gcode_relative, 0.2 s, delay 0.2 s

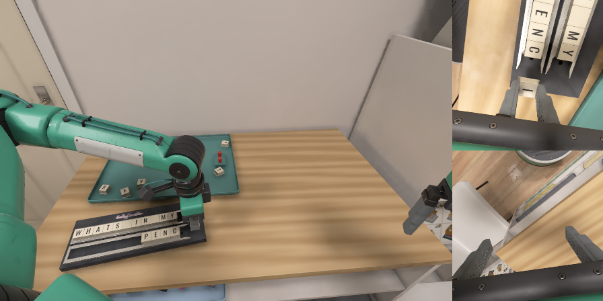R 454 -212 231, 0 0 -100, 0 100 0, 110. L 404 254 66, 0 0 -100, 79 61 0, 25. Base. Head 25 38. Camera 133 37 553, 72 33 -61, 42 -91 0

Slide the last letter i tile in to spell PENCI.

T2 G91 G1 X-1.3 Y0.2 Z-14.8 A0.0 B0.0 C0.0 S0.0
